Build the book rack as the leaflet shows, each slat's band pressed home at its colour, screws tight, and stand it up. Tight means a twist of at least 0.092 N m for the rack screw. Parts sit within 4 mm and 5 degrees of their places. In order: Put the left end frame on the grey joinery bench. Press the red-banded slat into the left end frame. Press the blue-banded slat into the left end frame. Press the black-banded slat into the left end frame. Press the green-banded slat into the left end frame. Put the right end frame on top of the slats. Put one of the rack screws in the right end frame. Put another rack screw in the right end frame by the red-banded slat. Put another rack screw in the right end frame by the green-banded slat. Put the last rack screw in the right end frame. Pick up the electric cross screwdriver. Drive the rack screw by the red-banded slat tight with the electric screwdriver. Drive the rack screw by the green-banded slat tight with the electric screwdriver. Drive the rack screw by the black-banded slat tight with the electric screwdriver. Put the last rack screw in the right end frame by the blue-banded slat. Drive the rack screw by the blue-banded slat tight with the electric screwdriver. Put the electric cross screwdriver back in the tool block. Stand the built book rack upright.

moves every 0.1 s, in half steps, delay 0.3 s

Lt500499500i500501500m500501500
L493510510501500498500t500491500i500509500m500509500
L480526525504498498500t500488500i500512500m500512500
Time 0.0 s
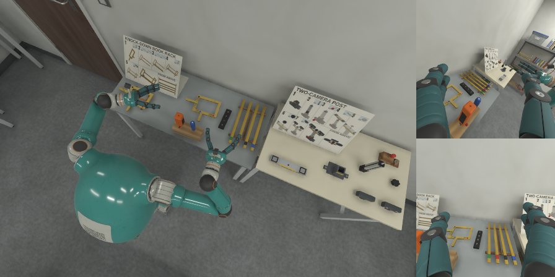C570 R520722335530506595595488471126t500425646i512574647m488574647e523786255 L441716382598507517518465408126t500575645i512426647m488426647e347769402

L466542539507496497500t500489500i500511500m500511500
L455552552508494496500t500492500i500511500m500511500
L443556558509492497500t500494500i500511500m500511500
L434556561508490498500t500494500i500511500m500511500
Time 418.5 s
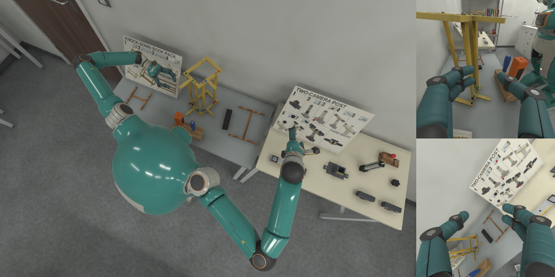C570 R593699324539557572541560431059t500461645i512537646m488537647e549696217 L448757429581526447445500416040t500529645i512472646m488473646e356703415

L517548543499500502500t500502501i500498501m500498501
L524546539500498507500
L534534514500496507500
L541522487
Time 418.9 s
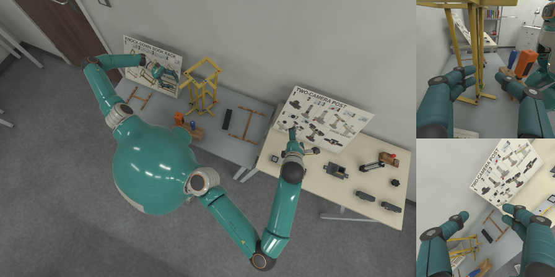C570 R593699323539557572541560431059t500461645i512537646m488537647e548696217 L452766434581523447445502417032t500525644i512476646m488476646e361713419

L538514480
L530510482
L515506489
hold
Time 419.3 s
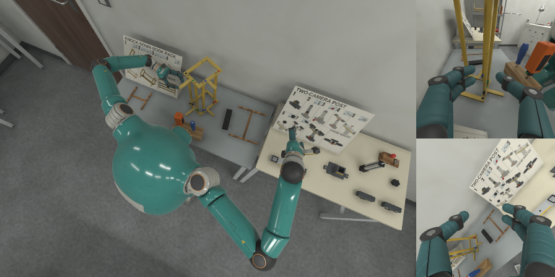C570 R593699323539557572541560431059t500461645i512537646m488537647e548696217 L459774437581526448446500416036t500527646i512474647m488474647e367719423

L500500500
hold
hold
hold
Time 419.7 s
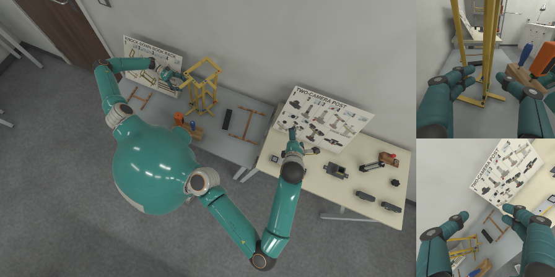C570 R593699323539557572541560431059t500461645i512537646m488537647e548696217 L463775435581526448446500416036t500527646i512474647m488474647e368721423

L517508490t500497499i500502499m500502499
L533514477500502500500t500491497i500507498m500507498
L537514474t500496499i500503499m500503499
L535512478t500492498i500507499m500507499
L531510480t500503502i500499501m500498501
L526508484
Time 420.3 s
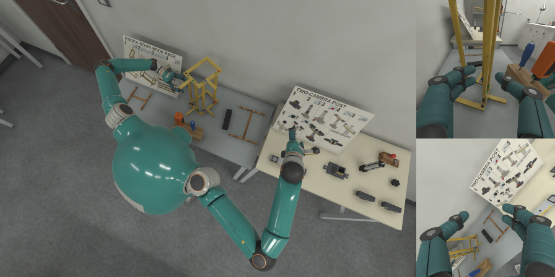C570 R593699323539557572541560431059t500461645i512537646m488537647e548696217 L466777432581526448446500416031t500524645i512476646m488476646e370722424

L515504489
hold
L500500500t500501500
hold
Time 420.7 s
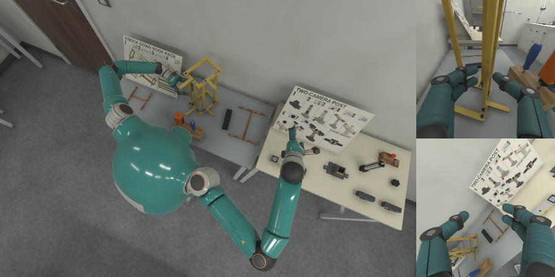C570 R593699323539557572541560431059t500461645i512537646m488537647e548696217 L473779428581526447445500416027t500522645i512478646m488478646e373725425

Lt500495500i500503500m500504500
Li500504500
Lt500495500i500504500m500504500
Lt500495500i500504500m500504500
Lt500495500i500504500m500504500
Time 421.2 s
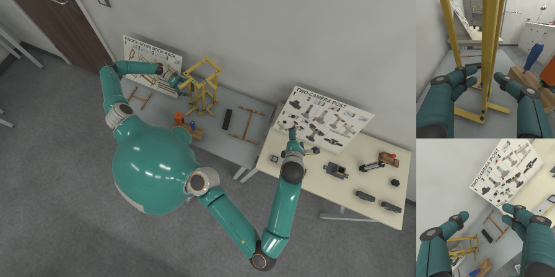C570 R593699323539557572541560431059t500461645i512537646m488537647e548696217 L474779428581526447446500416027t500522646i512478646m488478646e373725425

Lt500495500i500504500m500504500
Lt500495500i500504500m500504500
Lt500499500i500504500m500504500
Li500504500m500504500
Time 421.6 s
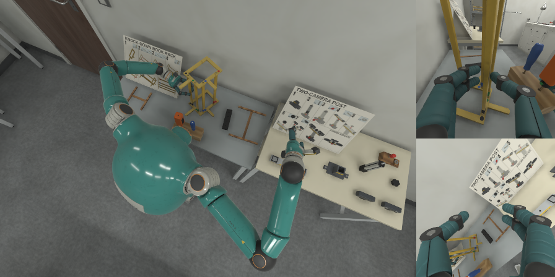C570 R593699323539557572541560431059t500461645i512537646m488537647e548696217 L474779428581526447446500416016t500516646i512483646m488483646e373725425

Li500504500m500504500
Li500504500m500504500
Lt500501500i500504500m500500501
Li500505500m500499500
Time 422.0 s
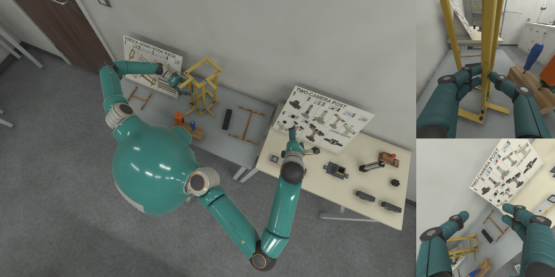C570 R593699323539557572541560431059t500461645i512537646m488537647e548696217 L474779428581526447446500416010t500514646i512488646m488487646e373725425

Lt500498500i500501500m500501500
Lt500486494i500509496m500511496
Lt500474486i500518490m500520490
Lt500468479i500525485m500526486
Lt500469481
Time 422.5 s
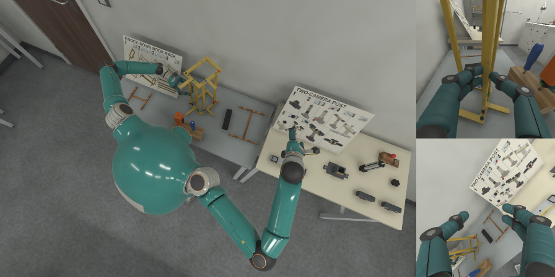C570 R593699323539557572541560431059t500461645i512537646m488537647e548696217 L474779428581526447446500416009t500515646i512491647m488488647e373725425

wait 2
L500482500
L500462500
L499450502
L500450500
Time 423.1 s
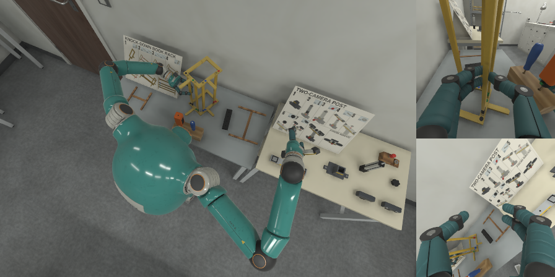C570 R593699323539557572541560431059t500461645i512537646m488537647e548696217 L474779427581526447445500416003t500511644i512492646m488491646e373725425

L500456500i500526485m500522489
L500468500
L500482500
L500492500499500497500
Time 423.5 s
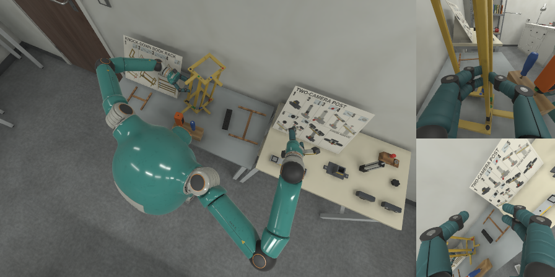C570 R593699323539557572541560431059t500461645i512537646m488537647e548696217 L474770428581526448446500416002t500511644i512491646m488493645e370719424

hold
hold
hold
hold
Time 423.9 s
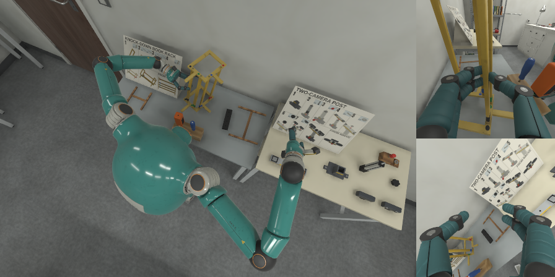C570 R593699323539557572541560431059t500461645i512537646m488537647e548696217 L474765428581526448446500416002t500511644i512491646m488492645e369717424

hold
hold
hold
hold
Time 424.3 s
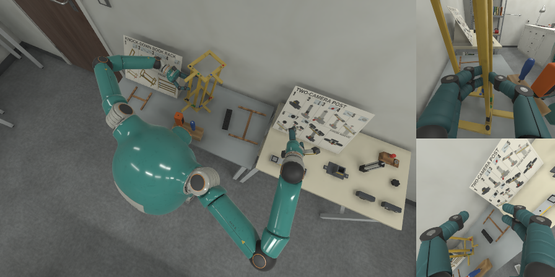C570 R593699323539557572541560431059t500461645i512537646m488537647e548696217 L474765428581526447446500416002t500511644i512491646m488492645e369717424

hold
Li500527484m500521489
hold
L498498499501500498500
L492490490508498496500
L486480481516494491500
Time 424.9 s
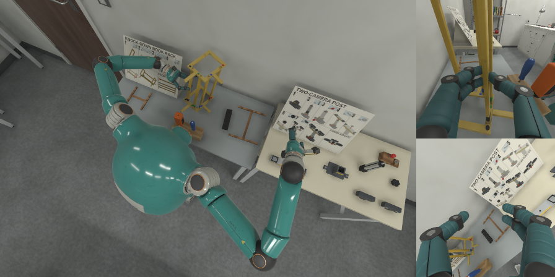C570 R593699323539557572541560431059t500461645i512537646m488537647e548696217 L474765428581526447446500416002t500511644i512491646m488492645e369717424

L479470474522492486500
L475468469526492484500
L478466465529492483500
L485468465531492483500
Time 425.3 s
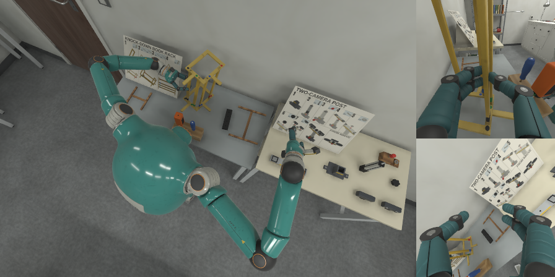C570 R594699324539557572541560431059t500461645i512537646m488537647e548696217 L472763425584527452448509415002t500511644i512491646m488492645e366714422

L492470465533494484500
L500474468533496484500
L512478472533496484500
L523484474532496485500
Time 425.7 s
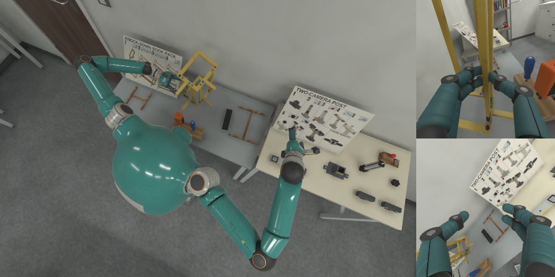C570 R593699323539557572541560431059t500461645i512537646m488537647e548696217 L468756418589527464456534417002t500511644i512491646m488492645e356705416

L533490474533498487500
L540494474533498487500
L545496477533498487500
L550498476535500488500t500471482i500528483m500521489
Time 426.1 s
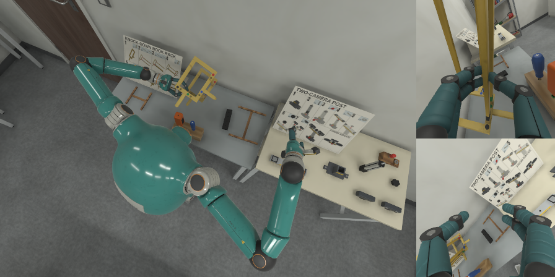C570 R593699323539557572541560431059t500461645i512537646m488537647e548696217 L472751412593525473463558428003t500511644i512491646m488492645e353702413

L555500477535500488500
L559500478535500488500
L563504475534502489500
L567510473535504492500
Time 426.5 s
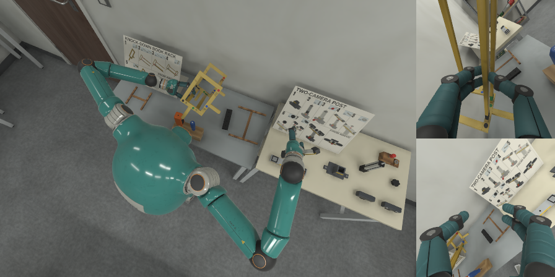C570 R593699323539557572541560431059t500461645i512537646m488537647e548696217 L483751406595524480469579446003t500511644i512491646m488492645e355711416

L573516475535506495500
L578520478534508499500t500472484m500524488
L583528482533510505500
L585536486529512510500
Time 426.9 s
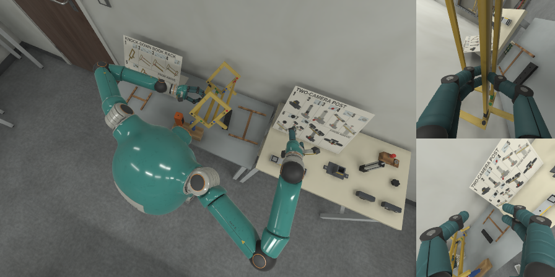C570 R593699323539557572541560431059t500461645i512537646m488537647e548696217 L497753401596522484474592470003t500511644i512491646m488491646e367723422

L583544492527512514500
L583548499528512516500m500526486
L583550503525514520500
L580552507525514520500
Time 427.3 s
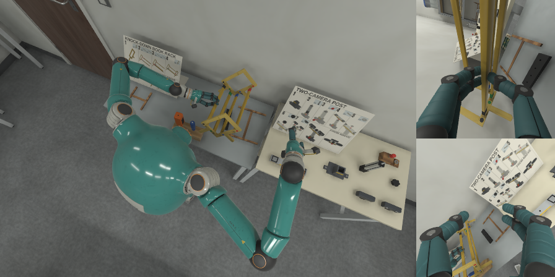C570 R593699323539557572541560431059t500461645i512537646m488537647e548696217 L516760398593532483467594495003t500510644i512491646m488490647e390724430

L576552509525512520500
L567550512524510519500
L551544511517508514500
L533542505509504508500
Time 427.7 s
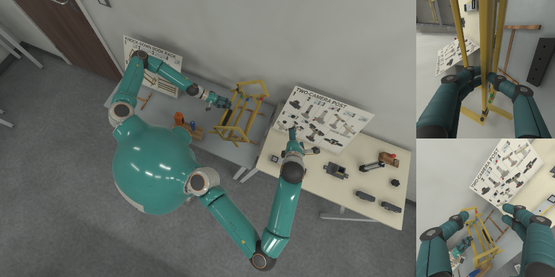C570 R594699323539557572541560431059t500461645i512537646m488537647e548696217 L534773399586548481455587518003t500510644i512491646m488490647e417714432

L515542503
L504536501
L499520502
L500504500501500498500t500473485m500527485
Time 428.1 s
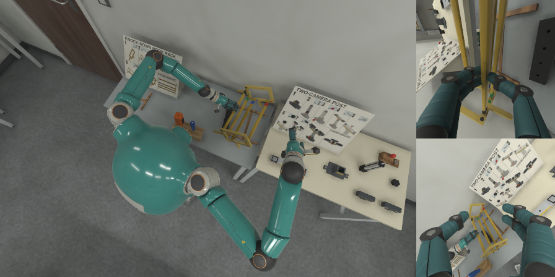C570 R594699323539557572541560431059t500461645i512537646m488537647e549696217 L544783400579558483448580530003t500510644i512491646m488490647e437708427

hold
hold
L498498499498500499500
hold
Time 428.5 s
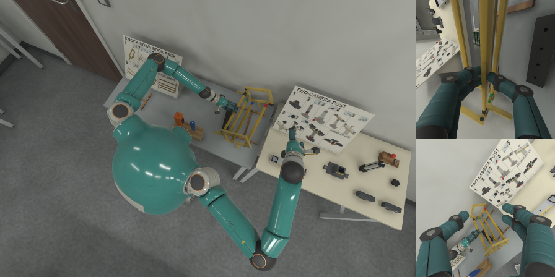C570 R593699323539557572541560431059t500461645i512537646m488537647e548696217 L544787401579558484448580531003t500511644i512491646m488490647e438712427

L500498500
hold
L500502500
L499508497496496495500
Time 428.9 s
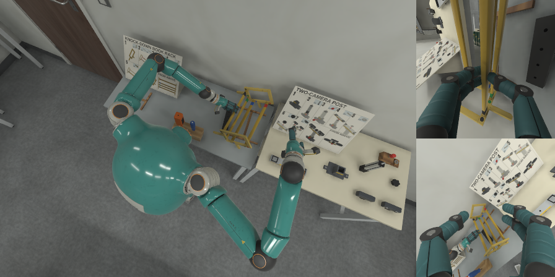C570 R593699323539557572541560431059t500461645i512537646m488537647e548696217 L544787401579558483448580530003t500511644i512491646m488490647e438712427

L499514497495492489500
L498518499495490489500
L497518501495490489500
L498518499495492487500
L498520499495492487500t500474486m500527484
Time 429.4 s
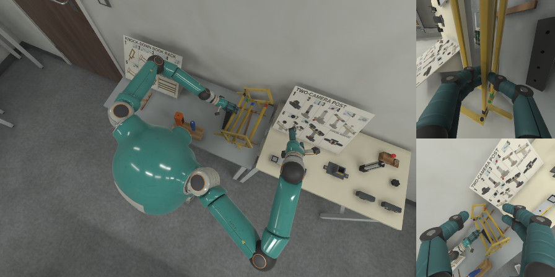C570 R594699323539557572541560431059t500461645i512537646m488537647e548696217 L545789400582556485449582527003t500511644i512491646m488490647e435719427

L498516499495490489500
L498514499497492491500
L500508500497496493500
L500502500
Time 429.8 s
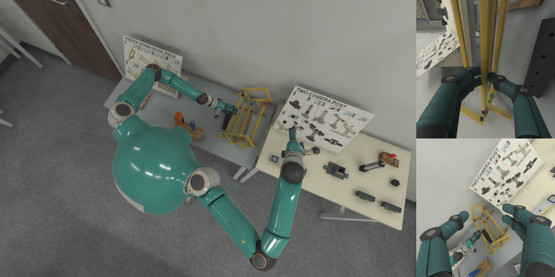C570 R593699323539557572541560431059t500461645i512537646m488537647e548696217 L544794400587549489454586521003t500511644i512491646m488490647e429734426

hold
hold
hold
hold
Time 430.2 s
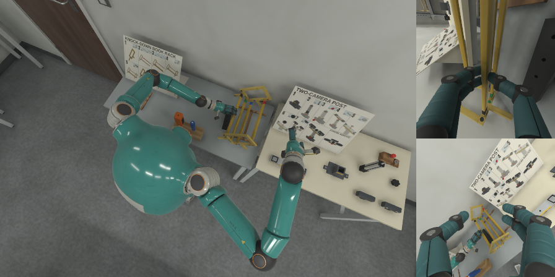C570 R593699323539557572541560431059t500461645i512537646m488537647e548696217 L544796400589545492457588518003t500511644i512491646m488490647e426741424

hold
L500502500
L500506500i500528482m500528483
L500510500
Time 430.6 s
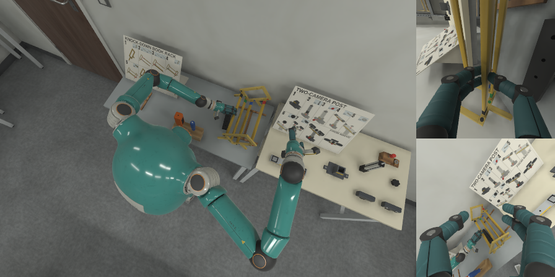C570 R593699323539557572541560431059t500461645i512537646m488537647e548696217 L544796400589545491457588518003t500511644i512491646m488490647e426741424

L500510500
L498510499499500497500
L498510499
L500510500
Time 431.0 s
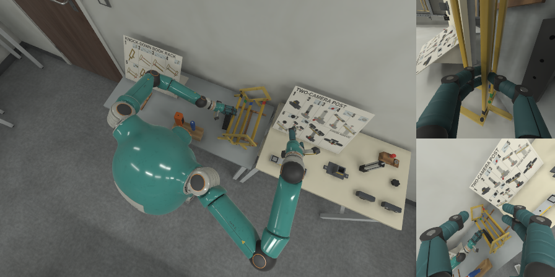C570 R593699323539557572541560431059t500461645i512537646m488537647e548696217 L544797400589545491457588518003t500511644i512491646m488490647e426742424

L500508500
L498510499
L498510499
L500510500
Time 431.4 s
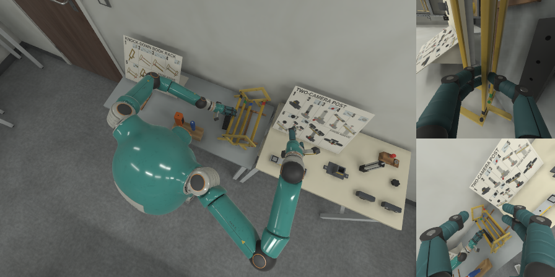C570 R593699323539557572541560431059t500461645i512537646m488537647e548696217 L544800400589544491458589518003t500511644i512492646m488490647e425745423

L500510500
L500510500
L500498500
hold
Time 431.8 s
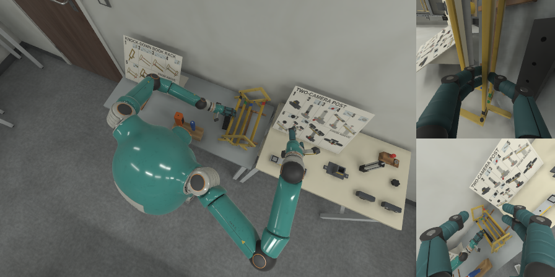C570 R593699323539557572541560431059t500461645i512537646m488537647e548696217 L544802400589544491458589518003t500511644i512492646m488491646e425747422

hold
hold
hold
hold
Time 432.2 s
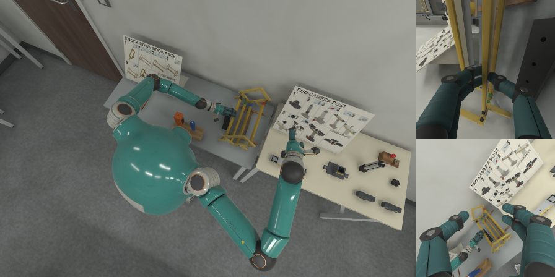C570 R594699323539557572541560431059t500461645i512537646m488537647e548696217 L544802400589544491458589518003t500511644i512492646m488490646e425747421

L500500500500500500500t500483492i500519490m500519490
Lt500496498i500505498m500505498
Lt500501500i500499500m500499500
Lt500502500i500498500m500498500
Lt500503500i500497500m500497500
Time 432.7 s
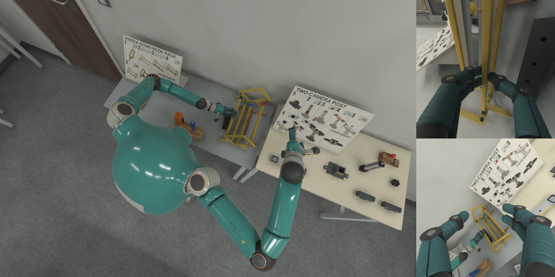C570 R593699323539557572541560431059t500461645i512537646m488537647e548696217 L544802400589545491457589518003t500512644i512492646m488490646e425747422

Lt500505500i500494499m500494499
Lt500512501i500487500m500488500
Lt500509501i500489500m500490500
hold
Lm500498500
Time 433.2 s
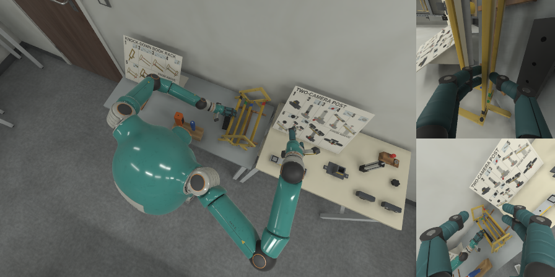C570 R593699323539557572541560431059t500461645i512537646m488537647e548696217 L544802400589544491458589518012t500516644i512488646m488486647e425747422

hold
hold
L483492503
L466484503
L461478504
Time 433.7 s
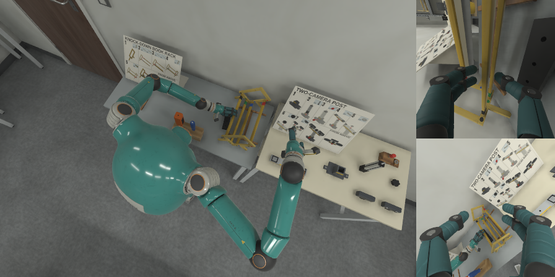C570 R593699323539557572541560431059t500461645i512537646m488537647e548696217 L544802400589544491458589518031t500524645i512477646m488477647e425747421

L461472504
L463460504
L465444505
L474430506
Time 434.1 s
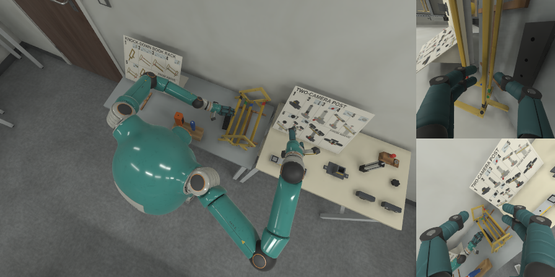C570 R593699323539557572541560431059t500461645i512537646m488537647e548696217 L538799401589544492458589518031t500524645i512477646m488477647e420745424

L484420509
L492424509
L495432507
L497448505
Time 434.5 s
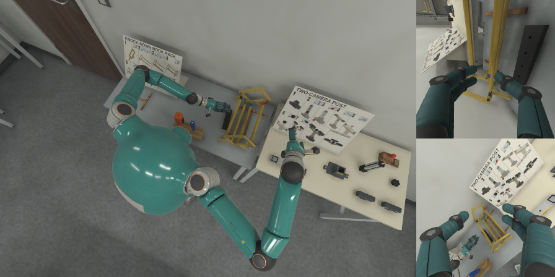C570 R593699323539557572541560431059t500461645i512537646m488537647e548696217 L531787402589544492458589518031t500524645i512477646m488477647e412735429

L498462503
L501480503502500501500
hold
hold
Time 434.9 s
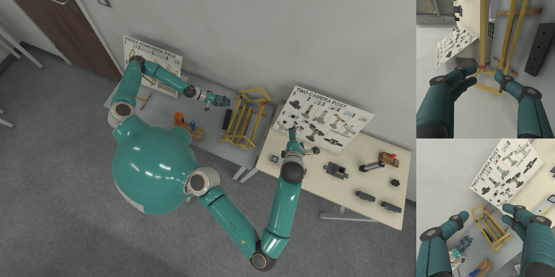C570 R593699323539557572541560431059t500461645i512537646m488537647e548696217 L529772403589544492458589518031t500524645i512477646m488477647e411722432

hold
hold
hold
hold
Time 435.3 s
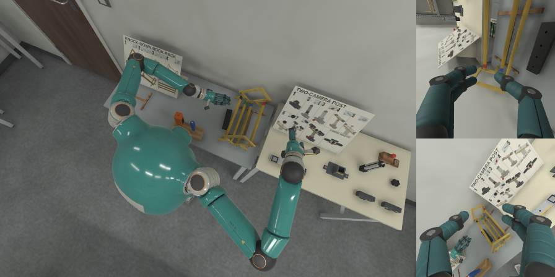C570 R593699323539557572541560431059t500461645i512537646m488537647e548696217 L529770404589545492457588519031t500524645i512477646m488477647e411719432

hold
hold
hold
hold
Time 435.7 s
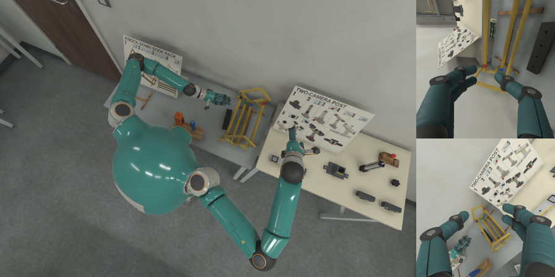C570 R593699323539557572541560431059t500461645i512537646m488537647e548696217 L529770404589545492457588519031t500524645i512477646m488477647e411719432

hold
hold
